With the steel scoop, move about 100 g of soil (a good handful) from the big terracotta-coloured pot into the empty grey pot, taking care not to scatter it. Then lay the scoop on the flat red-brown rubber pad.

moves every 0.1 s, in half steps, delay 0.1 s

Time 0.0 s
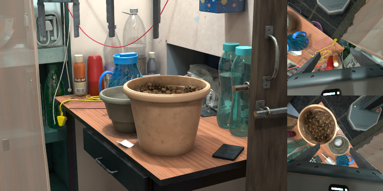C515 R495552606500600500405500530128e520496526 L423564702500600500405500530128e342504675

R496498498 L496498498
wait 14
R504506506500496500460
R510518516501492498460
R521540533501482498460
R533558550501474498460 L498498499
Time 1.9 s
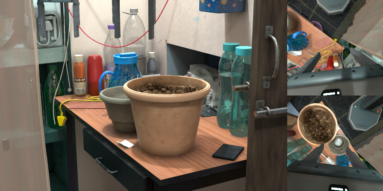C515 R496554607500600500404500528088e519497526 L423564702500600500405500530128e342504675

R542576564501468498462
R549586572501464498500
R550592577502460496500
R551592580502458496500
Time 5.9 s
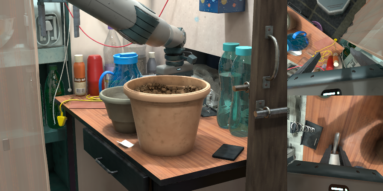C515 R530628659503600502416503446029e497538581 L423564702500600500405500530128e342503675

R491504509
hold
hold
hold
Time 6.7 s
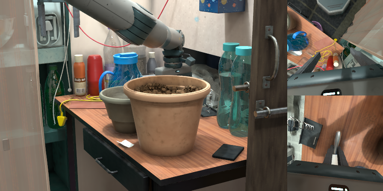C515 R529630660503600502416504446017e496539583 L423564702500600500405500530128e342504675

R496498498
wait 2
R496488498
R497478496
R503456495
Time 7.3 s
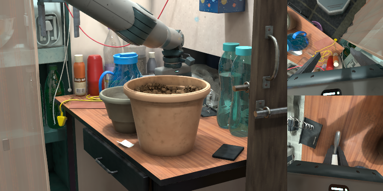C515 R529629660503600502416504446017e496539583 L423564702500600500405500530128e342504675

R508438488500498496500
R518422478498492490500
R527414464496488482500
R538410447493484474500
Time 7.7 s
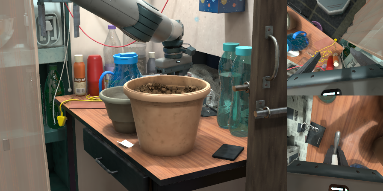C515 R532619658507600501417507444017e500536578 L423564702500600500405500530128e342503675

R542412436489480470500
R540410426486476466500
R533408422484474465500
R523402420483474467500e539444437
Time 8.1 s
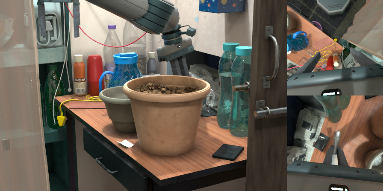C515 R539605647526597497427518434017e507529567 L423564702500600500405500530128e342504675

R514398420482474469500
R506394418480472469500
R501390418479470471500
R500388417478470473500
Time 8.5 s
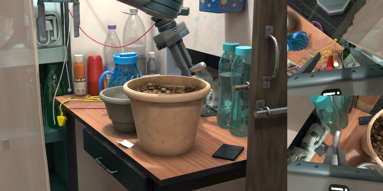C515 R542588634545589494444523421017e514519554 L423564702500600500405500530128e342503675

R501386420476470477500
R505388420475468478500
R509390421475468478500
R515396422475466478500
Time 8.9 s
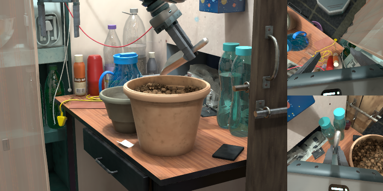C515 R543569620559580493463519409017e518508543 L423564702500600500405500530128e342503675

R523402424475466478500
R532416424475466478500
R539430423477466479500
R542448422478466477500
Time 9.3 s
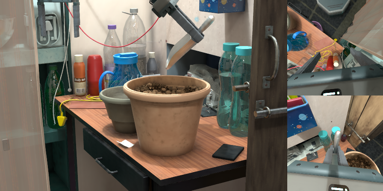C515 R547553607570571495485509402017e520496530 L423564702500600500405500530128e342503675

R541466420479468476500
R536484424480472477500
R530496432484476478500
R519504449488482483500
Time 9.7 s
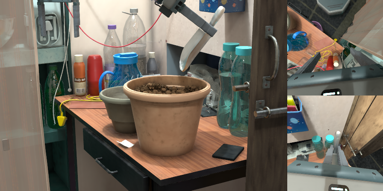C515 R555548594580560501503497400017e518482516 L423564702500600500405500530128e342503675

R510506462493488487500
R502504479
hold
R497498496498500499500
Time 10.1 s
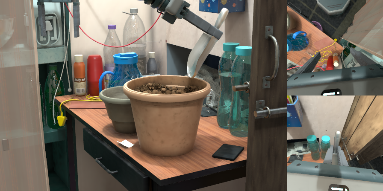C515 R557550588584555505510493401017e517476510 L423564702500600500405500530128e342503675

hold
hold
hold
R495504497501500498500
R493512496503498495500
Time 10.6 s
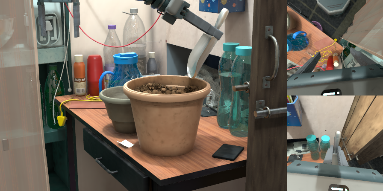C515 R557550588584554504510492401017e517476510 L423564702500600500405500530128e342503675

R487528495503498490500
R480542495502500487500
R476552494502500487500
R474556494502500487500
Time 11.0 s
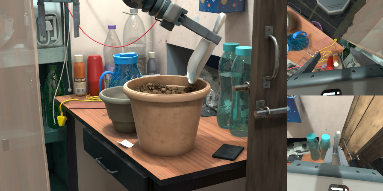C515 R556554588586551505510493401017e517479512 L423564702500600500405500530128e342503675

R474554494
R472550493501500498500
R473544491500500504500
R472540493498500508500
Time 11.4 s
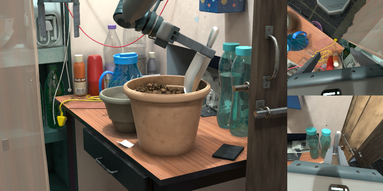C515 R552564587589546506510493401017e518487516 L423564702500600500405500530128e342503675

R471536494497500510500
R470532494497500514500
R466528492496500516500
R464524491496500521500
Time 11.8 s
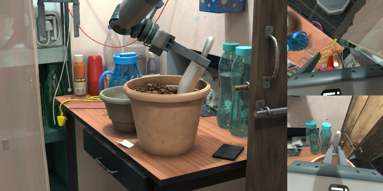C515 R548570586586550505510493401017e519490517 L423564702500600500405500530128e342503675

R462522492496500521500
R462520492495500522500
R459520493495500522500
R459520493494500524500
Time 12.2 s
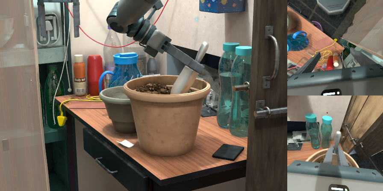C515 R543574585581558504511492401017e518489517 L423564702500600500405500530128e342503675

R460520491494500526500
R462520492493500528500
R468522493493500532500
R472524493493500537500
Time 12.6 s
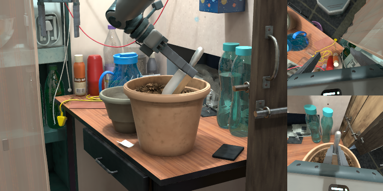C515 R538577584574567502512490401017e518487516 L423564702500600500405500530128e342503675

R479526494491500545500
R482526495491498549500
R486524497490498551500
R489520499492500552500
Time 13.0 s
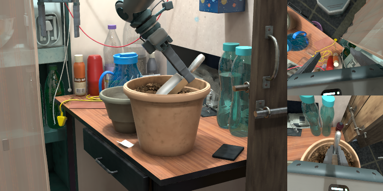C515 R536581583559581498514488402017e518483514 L423564702500600500405500530128e342504675

R493514501490500551500
R496508503493500550500
R498504504491500549500
R498500504492500547500
